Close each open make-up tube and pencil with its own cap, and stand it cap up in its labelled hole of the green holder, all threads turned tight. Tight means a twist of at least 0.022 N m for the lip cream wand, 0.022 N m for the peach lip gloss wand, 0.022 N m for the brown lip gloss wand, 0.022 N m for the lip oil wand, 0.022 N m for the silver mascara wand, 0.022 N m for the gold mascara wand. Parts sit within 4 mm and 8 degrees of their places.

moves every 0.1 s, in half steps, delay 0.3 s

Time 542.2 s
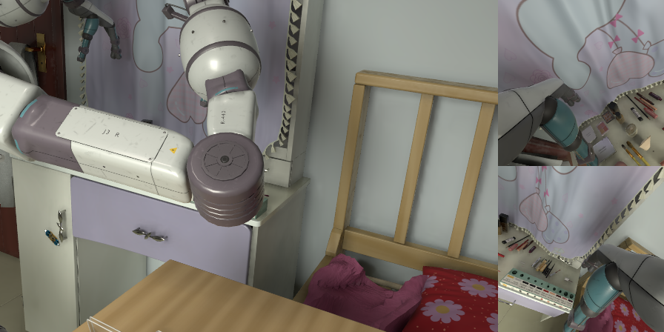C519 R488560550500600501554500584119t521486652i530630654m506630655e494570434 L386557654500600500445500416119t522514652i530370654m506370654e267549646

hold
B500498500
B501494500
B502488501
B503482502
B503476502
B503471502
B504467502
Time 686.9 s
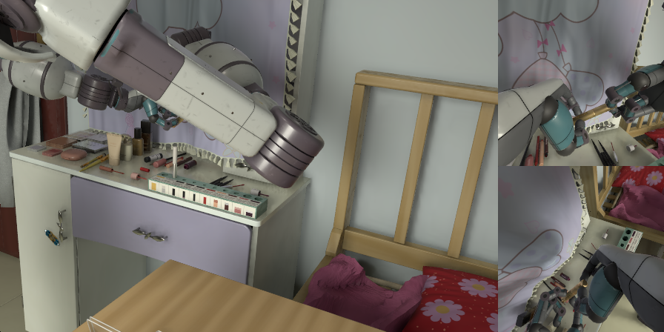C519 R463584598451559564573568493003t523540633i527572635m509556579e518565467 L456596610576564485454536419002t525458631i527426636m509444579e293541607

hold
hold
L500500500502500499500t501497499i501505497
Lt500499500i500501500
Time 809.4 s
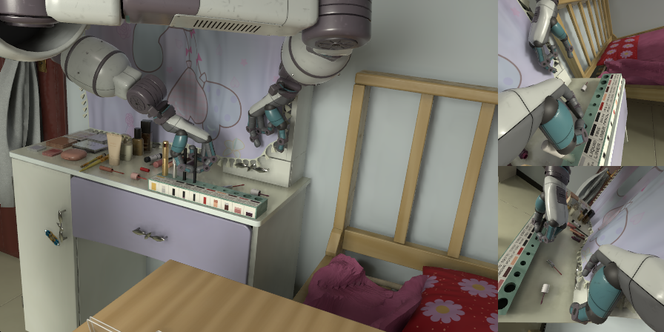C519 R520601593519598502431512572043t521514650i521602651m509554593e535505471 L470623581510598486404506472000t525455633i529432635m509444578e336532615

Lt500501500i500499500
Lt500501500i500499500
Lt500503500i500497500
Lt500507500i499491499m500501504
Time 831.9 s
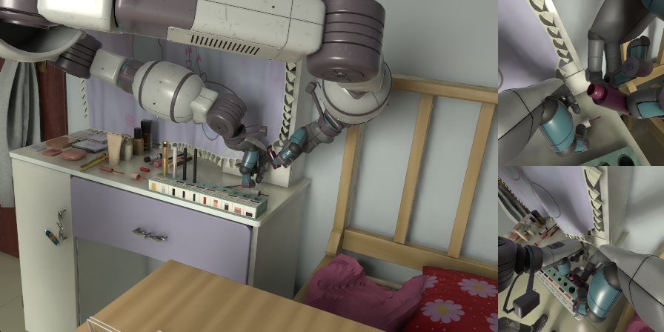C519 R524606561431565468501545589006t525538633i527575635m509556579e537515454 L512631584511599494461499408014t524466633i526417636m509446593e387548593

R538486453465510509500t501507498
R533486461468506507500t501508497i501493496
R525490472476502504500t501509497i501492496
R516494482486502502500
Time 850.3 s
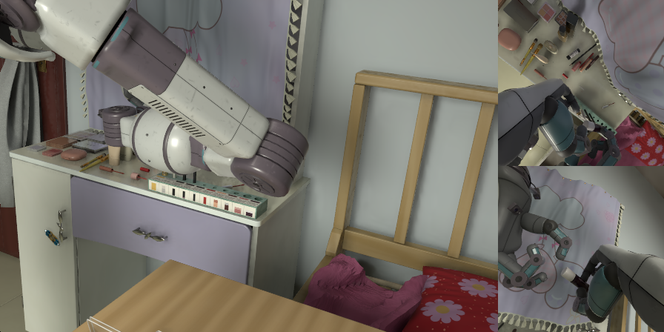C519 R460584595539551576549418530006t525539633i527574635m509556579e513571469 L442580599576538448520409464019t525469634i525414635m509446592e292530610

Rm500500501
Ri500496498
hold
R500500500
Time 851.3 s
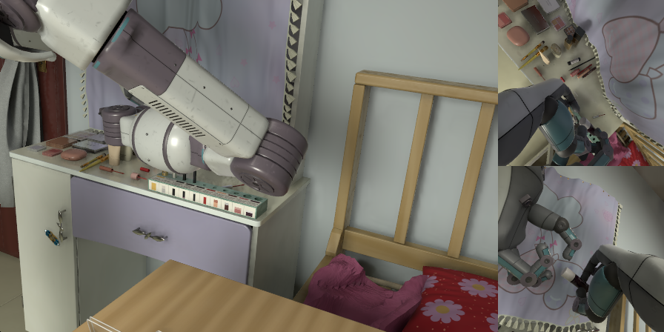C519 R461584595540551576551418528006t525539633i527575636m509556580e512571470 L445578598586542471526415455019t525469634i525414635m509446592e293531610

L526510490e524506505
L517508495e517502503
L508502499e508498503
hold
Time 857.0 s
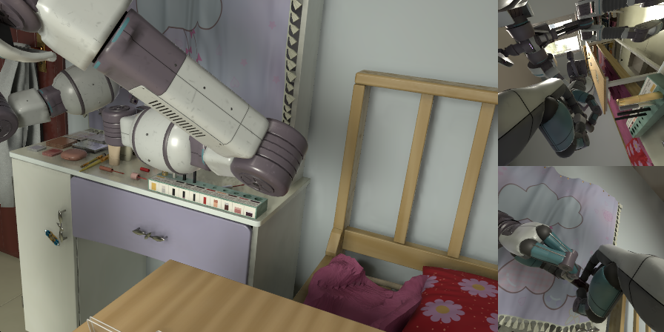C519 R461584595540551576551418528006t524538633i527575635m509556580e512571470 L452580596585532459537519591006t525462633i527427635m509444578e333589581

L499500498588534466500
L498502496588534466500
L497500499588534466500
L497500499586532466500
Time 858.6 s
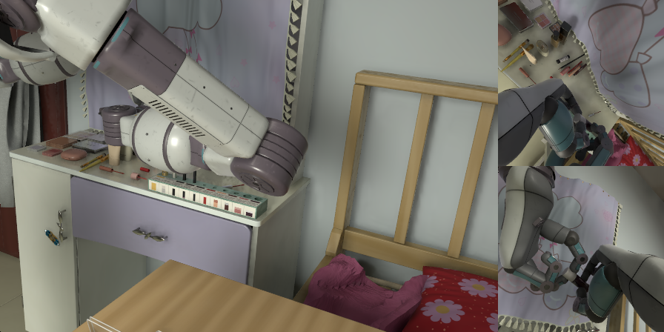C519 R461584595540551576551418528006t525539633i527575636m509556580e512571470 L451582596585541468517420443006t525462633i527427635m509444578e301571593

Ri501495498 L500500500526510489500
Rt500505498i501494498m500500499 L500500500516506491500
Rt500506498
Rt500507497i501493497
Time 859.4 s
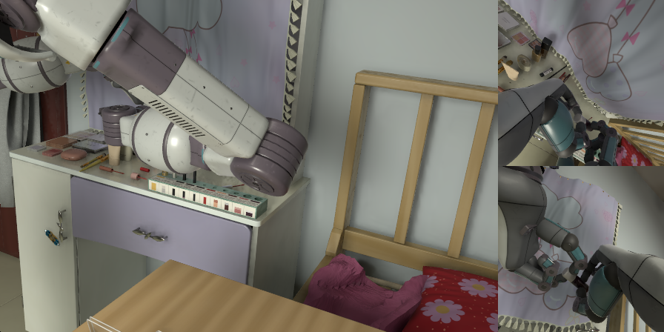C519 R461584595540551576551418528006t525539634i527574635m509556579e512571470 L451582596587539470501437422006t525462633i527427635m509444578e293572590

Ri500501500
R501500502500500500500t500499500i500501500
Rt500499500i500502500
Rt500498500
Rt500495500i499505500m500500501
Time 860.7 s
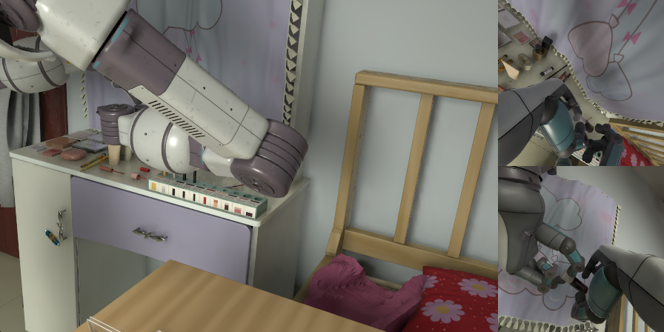C519 R460583593540551576551419528018t524530634i526585635m509554589e512571469 L451582596587539470502437423006t523462633i527427635m509444578e294573590

R590510460497520532500e522484440 L502498499423466528500
R608512457497524537500e525480432 L501498497415464531500
R611512455497528538500e524474435 L502496499413464532500
R611514455497530537500e523474437 L502498499413464532500
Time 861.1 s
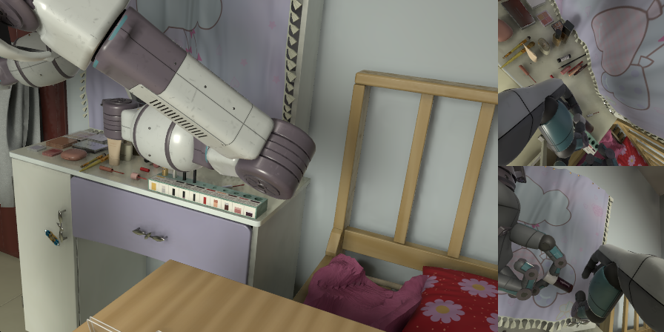C519 R468582585539556573561425525017t524532634i526585635m509554593e515570463 L451582596588538471522414453006t523462633i527427635m509444578e300573592

R611510455496530535500e521470443 L503496501415464531500
R611512455495532533500e520470445 L502500499415464531500
R611512453495534533500e517468451 L503498501414464529500
R611512455495534533500e515468456 L503498503414464529500
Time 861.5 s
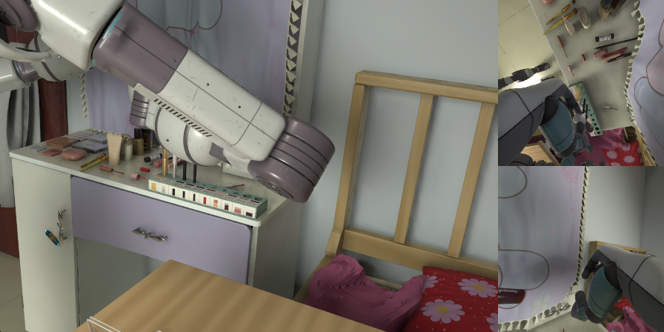C519 R490585576536567565582444512017t524532634i526585635m509554593e520565450 L451581596587539471544412515006t523462633i527427635m509444578e313574594

R611514455492534532500e515468460 L502500504413464530500
R611512455491536530500e515470465 L502500504414464529500
R613510454491536528500e512472473 L502500504414464529500
R613512454492538527500e510476478 L506502499417462530500
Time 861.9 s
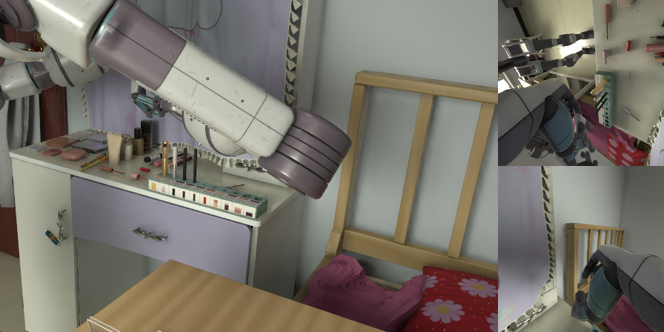C519 R512588567532577555594466494017t524532634i526585635m509554593e524558439 L451580596587539470548448571006t523462633i527427635m509444578e321578592

R612514457492538526500e509478485 L516506493419462534500
R612512457491538524500e508480492 L534512483424460540500
R612512457491538524500e505484498 L555522471432456550500
R611514455491540524500e504490505 L573532457440452557500
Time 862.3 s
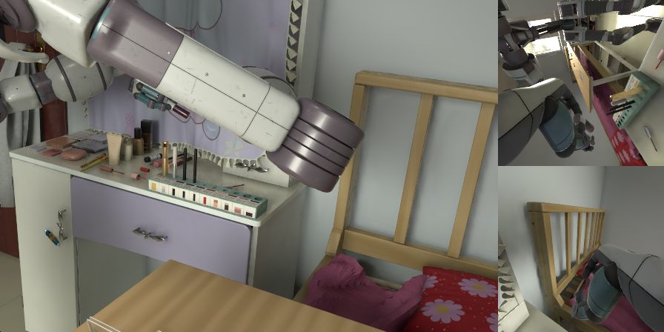C519 R535591557528586543594484471017t524532634i526585635m509554593e526552432 L452580596586541470530506595006t523462633i527427635m509444578e324584586

R613514454490540522500e504492514 L584534452444450560500
R606514457488538518500e505496522 L585536449450446559500
R593510463489534516500e505498526 L581532451458444554500e499496507
R577508470490530511500e503500527 L574530454465446550500e497484519
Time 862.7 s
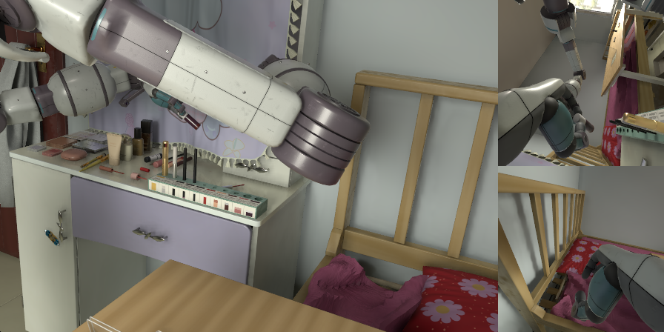C519 R557594548522593531585497447017t524532634i526585635m509554593e527549431 L463586590577558474489553584006t523462633i527427635m509444578e326589581

R554504478494522507500 L567526459474448544500
R536504486495514504500 L565526458478450540500e527492506
R520504491496508502500 L566526457486454537500t502492498e555520476
R511502495 L577530451494462540500e588522467
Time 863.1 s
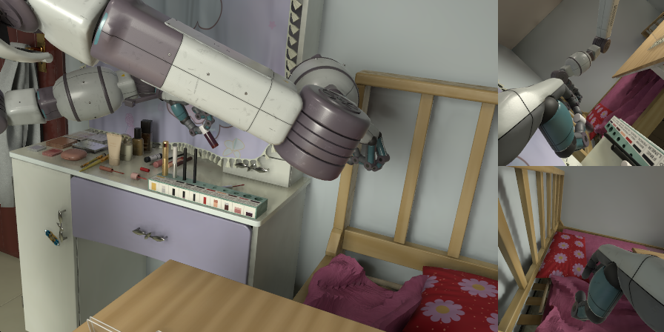C519 R575597540517597520571502429017t524532634i526585635m509554593e528548435 L479593581559578479441560554006t523462633i527427635m509444578e328589582

L586534447505474541500
L592530446514488542500
L591536444519500542500
L588538448520506539500
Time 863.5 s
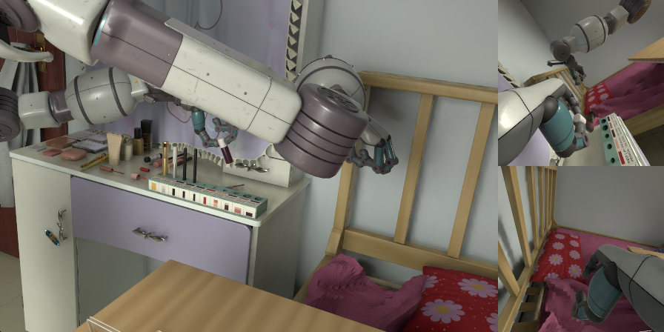C519 R578597539517597517567501426017t524532634i526585635m509554593e528548438 L492600572540591485414542528006t524462633i527427635m509444578e338590580

L577542453518508536500
L560542462514506527500
L540538476508504518500e564474487
L518526487504502509500
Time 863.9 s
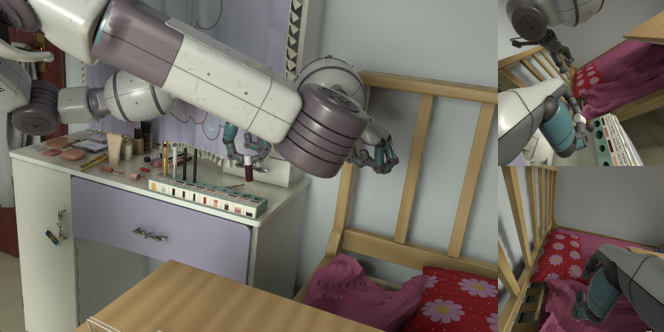C519 R579597539517597517567501426017t524532634i526585635m509554593e528548438 L509608563513599495406514531006t524462633i527427635m509444578e365583578

L506512499
L500506500
hold
R500500500
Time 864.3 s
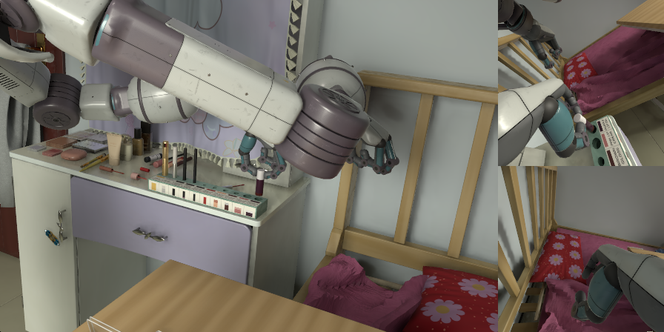C519 R579597539517597517567501426017t524532634i526585635m509554593e528548438 L515614558501600500406501534006t524462633i527427635m509444578e380577576

hold
hold
L498502501497500499500
L498506501496500500500
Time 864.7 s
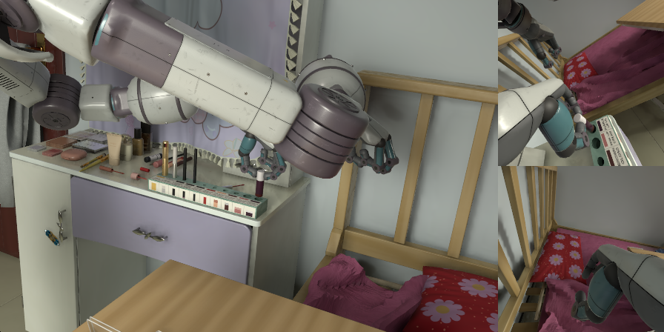C519 R578597539517597517567501426017t524532634i526585635m509554593e528548438 L515615558501600500406501534006t524462633i527427635m509444578e380578575

L498510501496500500500
L502510499
L502510499
L502510499
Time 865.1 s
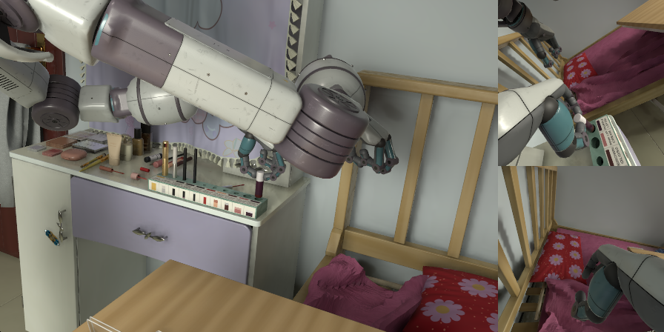C519 R578597539517597517567501426017t524532634i526585635m509554593e528548438 L515616559501600498406502534006t524462633i527427635m509444578e380578575

L500510500
L500510500
L500510500
L500512500
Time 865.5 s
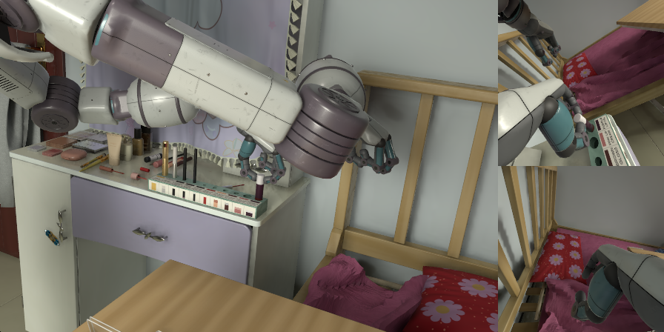C519 R578597539517597517567501426017t524532634i526585635m509554593e528548438 L515618558501600498406502534006t524462633i527427635m509444578e380579574

L500512500
L500510500
L500510500
L500510500
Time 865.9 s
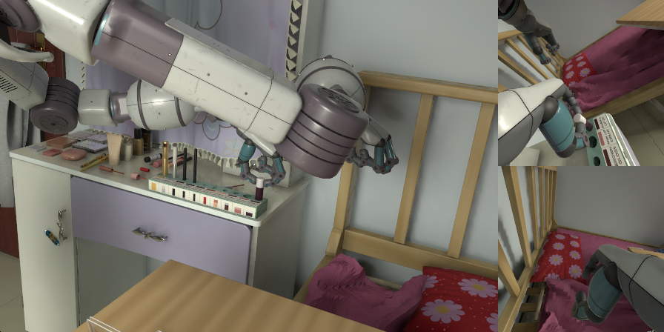C519 R578597539517597517567501426017t524532634i526585635m509554593e528548438 L515620558501600498406502534006t524462633i527427635m509444578e380580574

L500512500
L500510500
L500508500
L500506500
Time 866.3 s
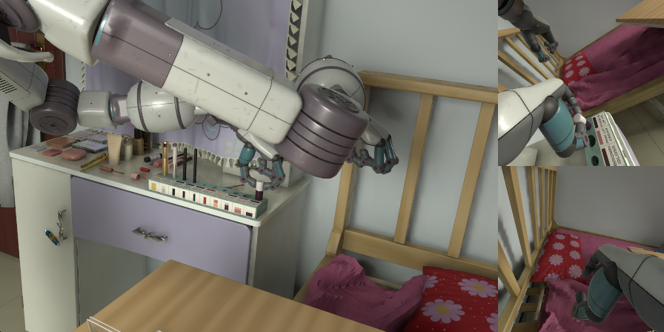C519 R578597539517597517567501426017t524532634i526585635m509554593e528548438 L515622558501600498406502534006t524462633i527427635m509444578e380580573

L500506500
L499506498
hold
L500500500
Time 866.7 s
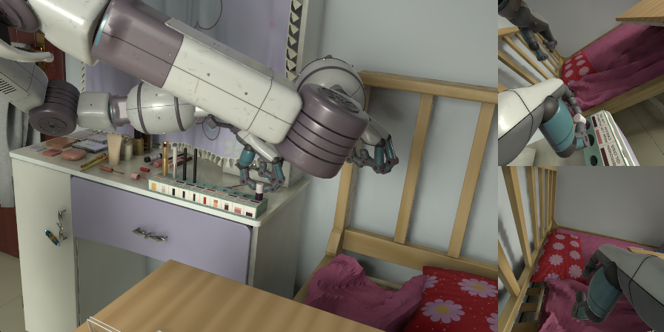C519 R578597539517597517567501426017t524532634i526585635m509554593e528548438 L515624558501600498406502534006t524462633i527427635m509444578e380581573

hold
hold
hold
hold
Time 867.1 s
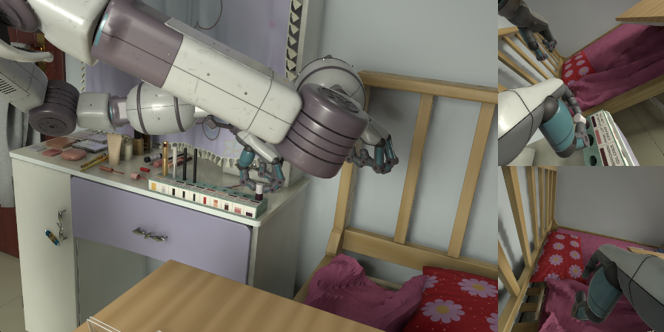C519 R578597539517597517567501426017t524532634i526585635m509554593e528548438 L515624558501600498406502534006t524462633i527427635m509444578e379581573

hold
Lt500495498i501506497
Lt500499500i500501500
Lt500501500i500499500
hold
Lt500501500i500499500
Lt500502500
Lt500505500i499496499
Lt500508502i498490499m500501506
Lt500505500i499491499m500501507
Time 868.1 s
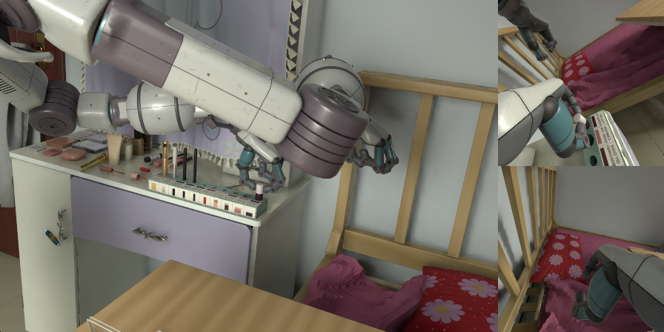C519 R578597539517597517567501426017t524532634i526585635m509554593e528548438 L515624558501600498406502534009t524464633i527425636m509444578e379581573

Lt500500499i499495500m500500507
Lt500497499m499500508
Lt500496500m499500507
Lm500501506
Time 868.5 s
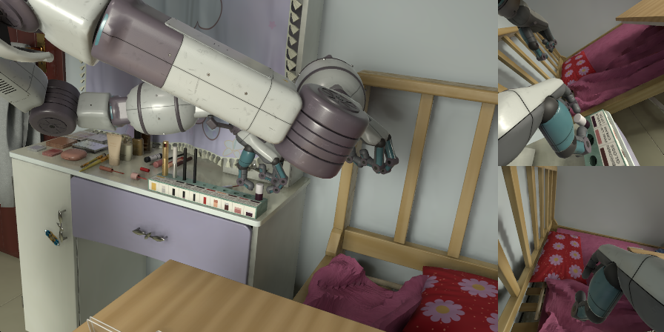C519 R578597539517597517567501426017t524532634i526585635m509554593e528548438 L515624558501600498406502534020t524471634i526416635m509445584e379581573

Lm500500503
hold
Rt500501499i500499500 Lt500502500i500498500
Rt500504500i500496501 L498492501t500506500i499495500
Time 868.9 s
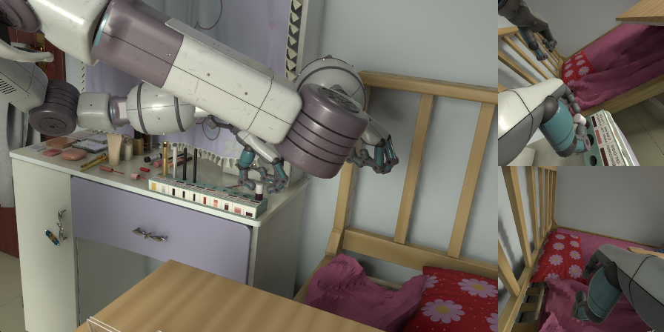C519 R578597539517597517567501426017t524532634i526585635m509554593e528548438 L515624558501600498406502534015t524467633i525416635m509446592e379581573

Rt500504500i500495500 L498484501t500509500i499491500
Rt500504500i501495500 L498468501t499511506i498490506
R498500501 L497460503t497511511i497491510
R489504505500498500500i500499500 L485460515t497511515i498493514
R476510511499496503500t500498500i500499500 L467470530500502500500
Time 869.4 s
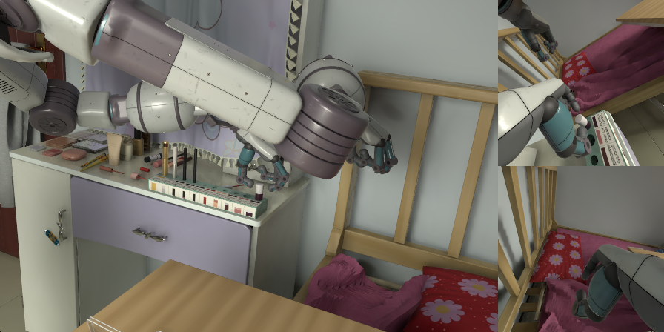C519 R578597539517597517567501426013t524535633i526582636m509554593e528548438 L515623558501600498406502534023t524472633i525411635m508446593e379581573

R448518521497494503500t500501499i500496499m500500498 L444480551499504498500t498502505i499496505
R425526533497492503500t499500500i500499500m500500501 L427486567501506497500t499501502
R405532542498490505500t500501500i500499500m500500501e487530530 L417490579501508497500t498501501i499498501
R398534547498492505500i500502501e486532537 L415488579501508497500t501499500
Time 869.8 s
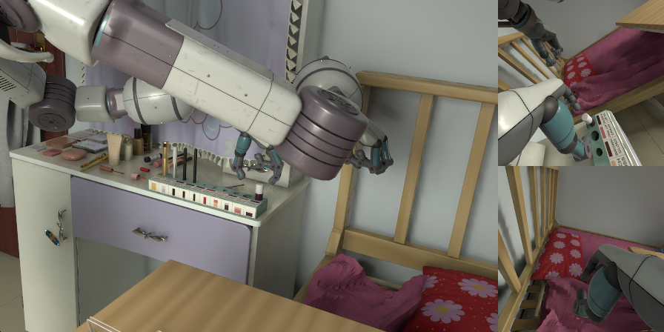C519 R575598540516597517569502427010t524536633i526579635m509554593e528549438 L511615562502600498406502535042t521486649i522400650m508446593e377579576

R397532550498492505500e483534545 L415486579499506498500t501499499
R396534553498494505500e480538553 L414490578500506500500t500501500
R397532554498496505500e486520557 L413488580500508500500t499501500
R396532557500498504500e497498563 L413490580502508499500
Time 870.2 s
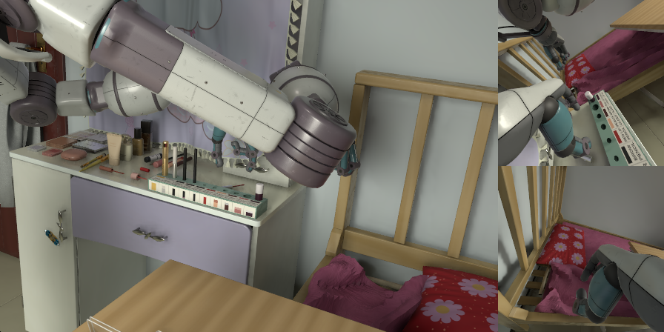C519 R556605548512598517573503431009t524537633i526578635m509554593e526555443 L495612577504600499408504539043t520485650i521398651m508446593e362579584

R400530560e503480571 L413488580501506497500
R400530560e502478578 L414490578499506498500
R403530563e494480586 L415486579499508498500
R401532563501502502500e488484591 L415488579502508499500
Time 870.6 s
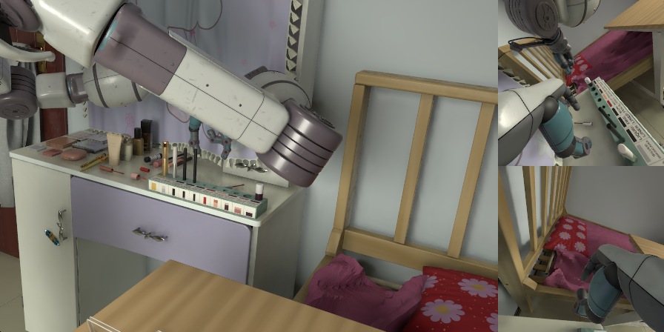C519 R535611559510598517574504433009t524537633i526579636m509554593e523559454 L477610593506600500410505544043t519486650i521398651m508446593e346577590

R404532569500504500500e480488598 L415488579502506499500
R405532571501506497500e472490604 L415490579502506499500
R410536573500508496500e460498607 L413488580499506498500
R417540574502510495500e450506603 L415486579501506497500
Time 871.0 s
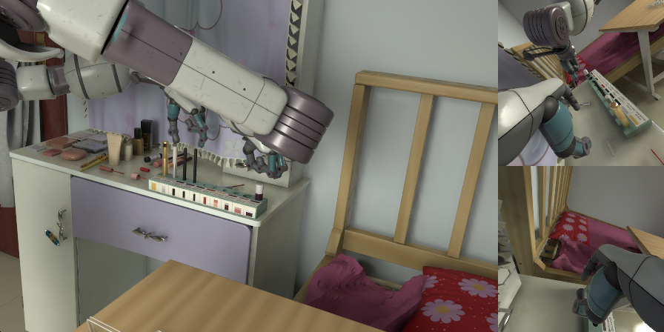C519 R516617572510598517574504433009t524537633i526579636m509554593e522555471 L460607609508600500413507548043t519486650i521398651m508446593e331574595

R434548564502510495500e446518585 L419488573502506499500
R452548550502508495500e451524563 L427490567502506499500
R475538527 L446492550
R490526511501502497500 L465496531500504500500
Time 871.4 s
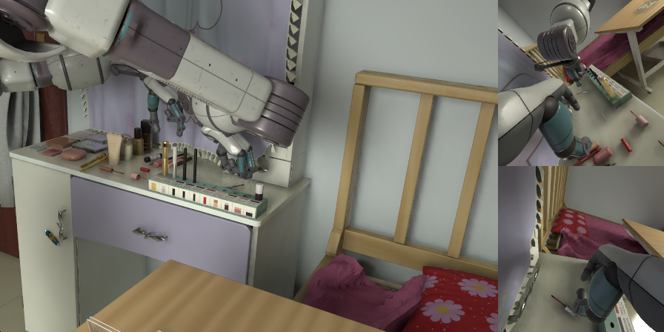C519 R500624584514598517570502429009t524537633i526579636m509554593e514555492 L445605623509600500415508552043t519486650i521398651m508446593e318570597

L485496515
hold
hold
hold
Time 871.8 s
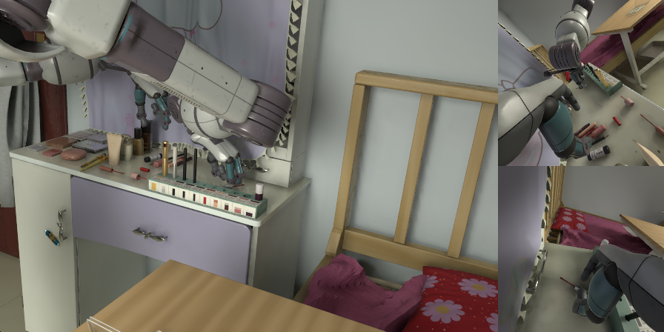C519 R494631591518597516568500426009t524537633i526579636m509554593e507558501 L433604633510599500416508554043t519486650i521398651m508446593e311567598

hold
R500504500501500502500
R499506498501502502500
R499508498
R498508501
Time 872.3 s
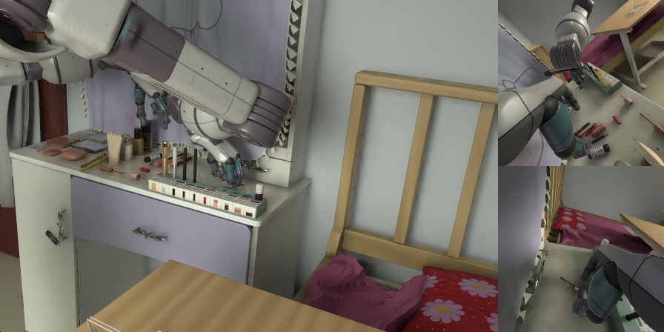C519 R494632591518597517568500426009t524537633i526579636m509554593e507559501 L432604634510599501417508555043t519486650i521398651m508446593e311567599

R499510503
R501510502
R502510499
R502510499
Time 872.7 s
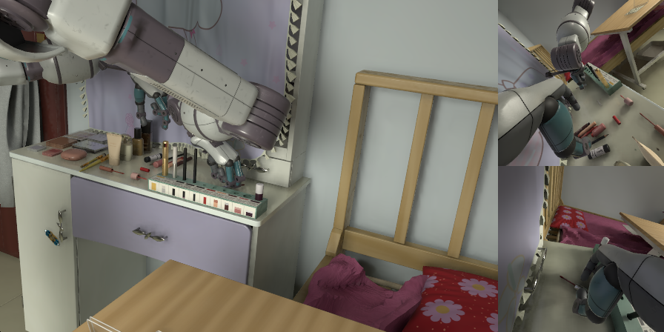C519 R494633591517597517567501426009t524537633i526579636m509554593e506560501 L432604634510599501417508555043t519486650i521398651m508446593e311567599

R500510500
R500508500
R500508500
R500506500
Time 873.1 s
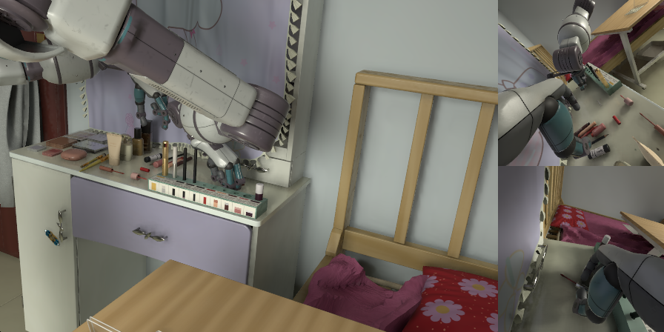C519 R494635591517597517567501426009t524537633i526579636m509554593e506560501 L432604634510599501417508555043t519486650i521398651m508446593e311567599

R500506500
R500504500
hold
R500500500
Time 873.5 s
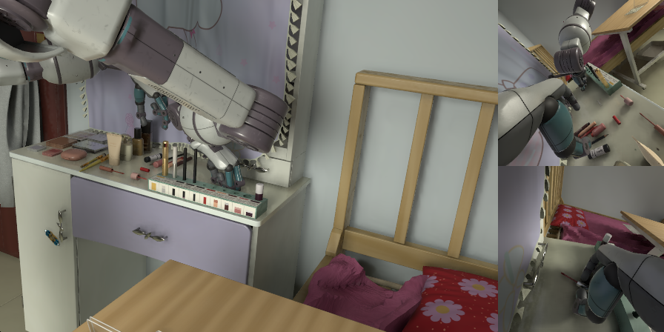C519 R494637592517597517567501426009t524537633i526579636m509554593e505561501 L432604634510599501417508555043t519486650i521398651m508446593e311567599

hold
Ri499501500
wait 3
Rt500502500i500498500
Rt500505500i501495500
hold
Ri501495500
Rt500502500i501495500
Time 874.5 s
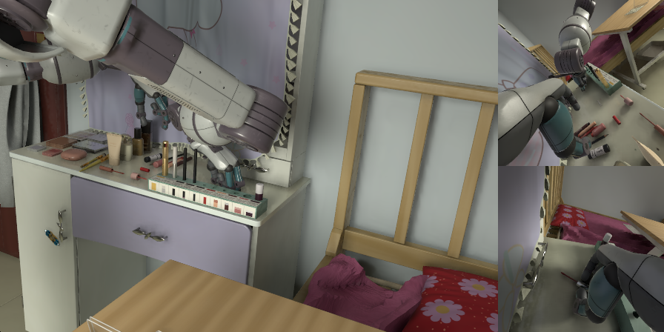C519 R494637591517597517567501426009t524537633i526579635m509554593e505561501 L432604634510599501417508555043t519486650i521398651m508446593e311567599

Rt500502500i500495500
Rt500498500i499500500
R500502500t500501499i500498498m500500498
Rt501505498i501495497m500499496
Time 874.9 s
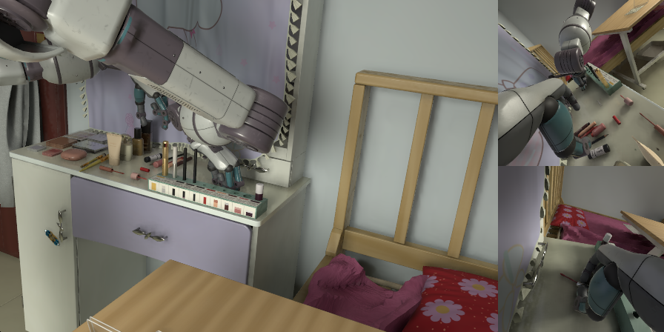C519 R494637591517597517567501426001t524542633i527573636m509554593e505561501 L432604634510599501417508555043t519486650i521398651m508446593e311567599

R500504500t501507497i502493496
Ri501494497m500500496
Rt501508497i501493497m500500496
Ri501494498m500500496
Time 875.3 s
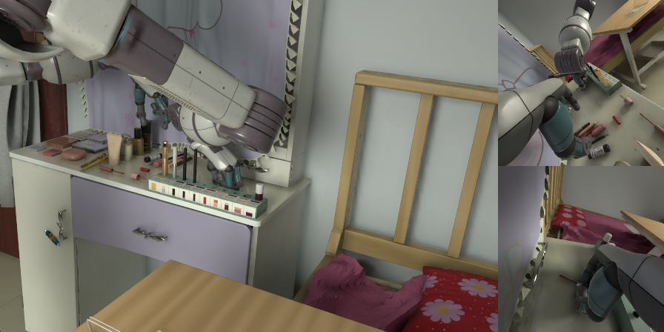C519 R494637591517597517567501426000t524542633i527571634m509554591e505561501 L432604634510599501417508555043t519486650i521398651m508446593e311567599

R500504500m500500496
Rm500500496
Rm500500496
R502502499
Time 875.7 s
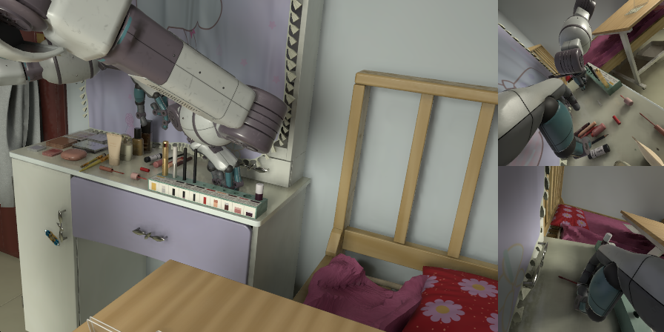C519 R494638592517597517567501426000t524543632i528570634m509554586e505562501 L432604634510599501417508555043t519486650i521398651m508446593e311567599

Rm500501497
hold
hold
R500494500500498500500m500501498 L503498501500496500500
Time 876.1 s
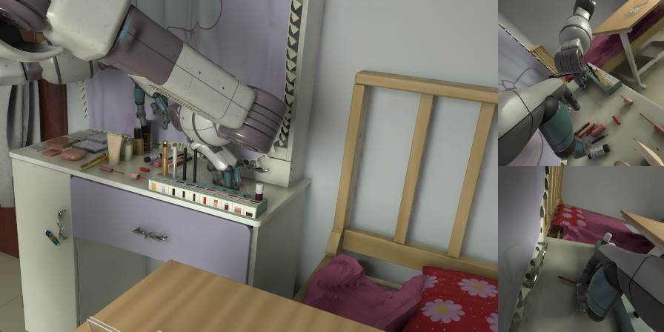C519 R494638591517597517567501426000t524543632i528570634m509554581e505562501 L432604634510599501417508555043t519486650i521398651m508446593e311567599

R500482500498496501500 L506496499499490498500
R498462496496490502500t501508497i500493497m500501499 L513494499497482499500
R496448495493484505500 L517492499497474499500
R492442492489474509500e528462490 L522490499497466497500
